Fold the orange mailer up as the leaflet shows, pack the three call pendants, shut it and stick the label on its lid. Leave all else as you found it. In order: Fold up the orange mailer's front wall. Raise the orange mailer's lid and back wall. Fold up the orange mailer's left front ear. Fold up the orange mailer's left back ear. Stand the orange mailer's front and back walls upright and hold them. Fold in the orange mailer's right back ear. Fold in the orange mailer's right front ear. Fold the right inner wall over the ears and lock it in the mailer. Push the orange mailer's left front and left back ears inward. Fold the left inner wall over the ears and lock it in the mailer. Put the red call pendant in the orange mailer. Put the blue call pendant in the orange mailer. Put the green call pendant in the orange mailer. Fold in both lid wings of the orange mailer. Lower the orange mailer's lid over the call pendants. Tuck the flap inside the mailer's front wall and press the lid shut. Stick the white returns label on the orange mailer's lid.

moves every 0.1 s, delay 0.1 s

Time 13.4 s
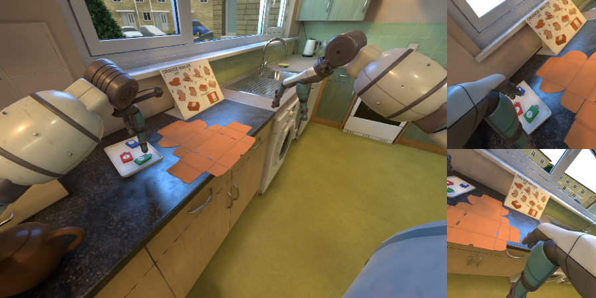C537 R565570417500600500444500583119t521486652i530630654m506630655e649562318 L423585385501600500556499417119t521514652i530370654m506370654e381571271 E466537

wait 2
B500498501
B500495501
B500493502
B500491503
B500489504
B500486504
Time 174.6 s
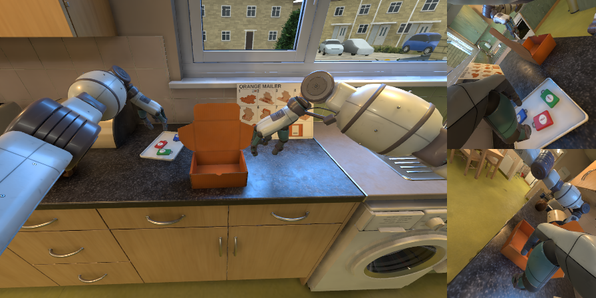C534 R538587383499598518400500493031t521522653i522594655m508554593e637560300 L420594444504597524401500516031t521478653i522406655m508446593e416541333 E500534

hold
hold
L499502500500501500500e495507497
Re501496500 L499511499503503499500e477526493
R500500500 L498521498506506498500
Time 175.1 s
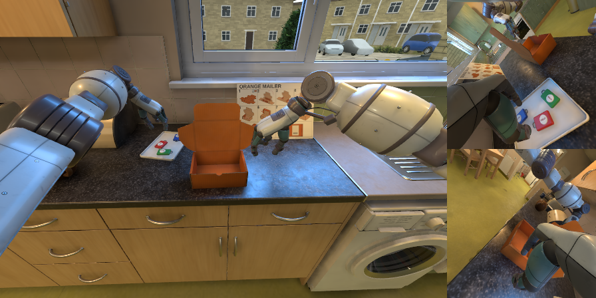C534 R538586383499598518400500493031t521522653i522594655m508554593e637560300 L420593444504597524401500517031t521478653i522406655m508446593e413544332 E500534

L496527497509508497500
L496532496510509497500
L497533496509508498500
L499527499505505498500
L500523500
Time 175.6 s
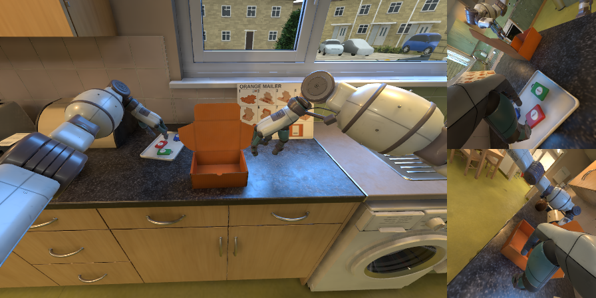C534 R538587383499598518400500493031t521522653i522594655m508554593e638559300 L419608443511592537405499530031t521478653i522406655m508446593e402562326 E500534

L501521500
L500519499
hold
hold
L500503501500500501500
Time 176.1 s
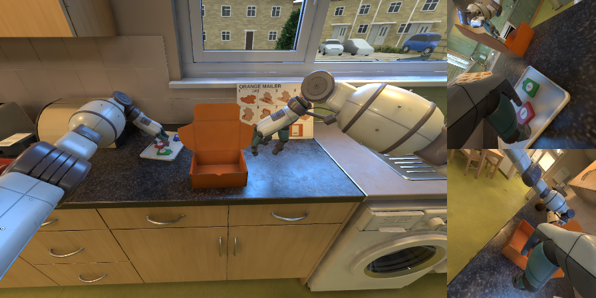C534 R538587383499598518400500493031t521522653i522594655m508554593e637559300 L419615443513592537405501530031t521478653i521406654m508446593e403564326 E500534

hold
Lt500499500i500501500
L500502501t500496500i500504500
L500501501t500492500i501508500
Lt500490500i501511500
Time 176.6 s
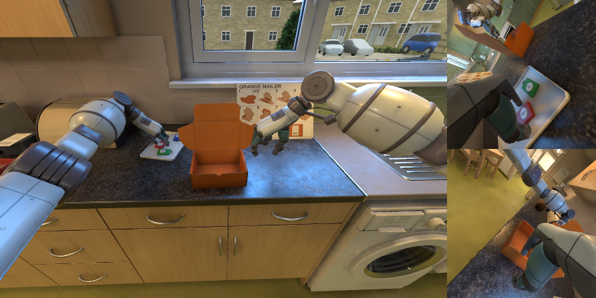C534 R538587383499598518400500493031t521522653i522594655m508554593e637559300 L419615443512592537405501531027t521475653i522408655m508446593e403564326 E500534

Lt500498500i500504500
L499501500t500497499i500504499m500499499
Lt501492498i501509498m500500496
Lt501488498i502513498
Li502512498m500500496
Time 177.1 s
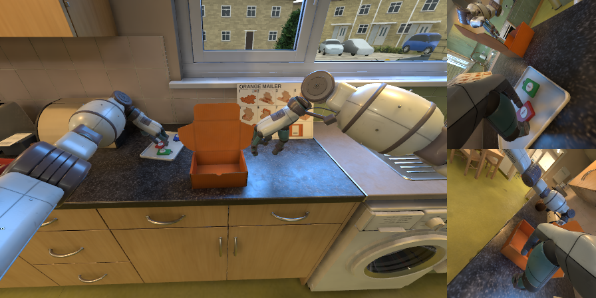C534 R538587383499598518400500493031t521522653i522594655m508554593e637559300 L419615443512592537405500530020t522470652i522413654m509446590e403564326 E500534

Lt501488498i502513498m500500496
L501492497t501487497i502514497m500500496
L504474491500499500500m500500496
L506458483500498500500t501489498i501511498m500500496
L510456473500496500500t501490498i501510498m500500496e458515475
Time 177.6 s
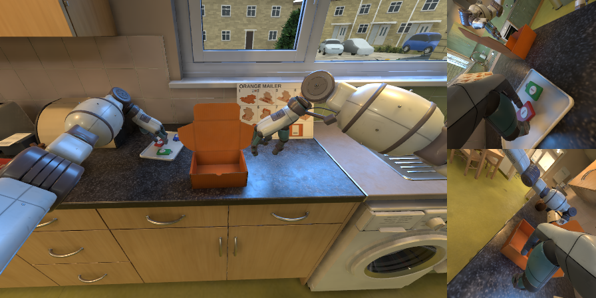C534 R538587383498598518400500493031t521522653i522594655m508554593e637559300 L421604438511592537404499528020t522470653i522413655m509446583e395567322 E500534

L514462464500496499500t501489498i502511498m500500496e456518471
L518469456500495499500t501487498i502513498m500499497e456521466
L521473449500494499500i502513497e458522464
L524479442500493499500t501486497m500499499e459521461
L525484437500493498500e461519460
